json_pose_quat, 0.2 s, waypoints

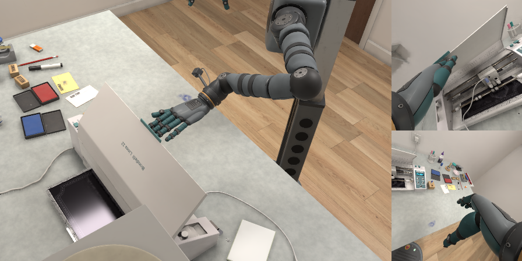R 318 60 443, 0 0 -100, 100 0 0, 96, tips 15 -12 123, 21 106 124, 4 106 125, -13 107 122, -28 104 102. L 361 463 233, 32 33 -89, -63 -63 -45, 27, tips 56 -104 75, 27 -141 100, 4 -151 106, -18 -145 97, -39 -121 88. Camera 211 1345 1162, 6 -70 -71, -99 -15 6
{"right": {"position": [0.318, 0.060, 0.443], "rotation": [0.001, -0.707, -0.707, 0.001], "gripper": 0.096, "thumb": [0.015, -0.012, 0.123], "index": [0.021, 0.106, 0.124], "middle": [0.004, 0.106, 0.125], "ring": [-0.013, 0.107, 0.122], "little": [-0.028, 0.104, 0.102]}, "left": {"position": [0.361, 0.463, 0.233], "rotation": [0.217, -0.899, 0.370, -0.087], "gripper": 0.027, "thumb": [0.056, -0.104, 0.075], "index": [0.027, -0.141, 0.100], "middle": [0.004, -0.151, 0.106], "ring": [-0.018, -0.145, 0.097], "little": [-0.039, -0.121, 0.088]}}

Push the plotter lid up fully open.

{"left": {"position": [0.393, 0.495, 0.256], "rotation": [0.221, -0.898, 0.369, -0.090], "gripper": 0.029, "thumb": [0.056, -0.103, 0.075], "index": [0.027, -0.144, 0.097], "middle": [0.005, -0.157, 0.096], "little": [-0.040, -0.123, 0.085]}}
